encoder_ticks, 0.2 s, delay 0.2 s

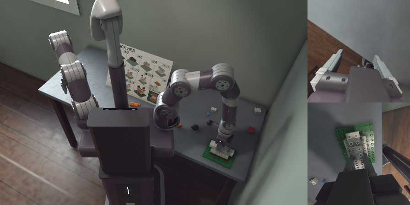R joints 99 19 38 112 0 10 21, 16 -475 70, 0 0 -100, -87 49 0, 30. L joints 27 29 25 100 0 26 -27, 392 359 100, 0 0 -100, 0 -100 0, 94. Torso joints 666. Base. Camera -713 -119 1252, 66 -1 -75, -1 -100 0
3172,2269,2485,3320,2044,2162,2289,30,2357,2377,2335,3191,2049,2338,1738,94,666,0,0,2048

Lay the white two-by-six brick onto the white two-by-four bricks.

3167,2274,2486,3316,2042,2161,2296,0,2357,2377,2335,3191,2048,2338,1738,94,666,0,0,2048
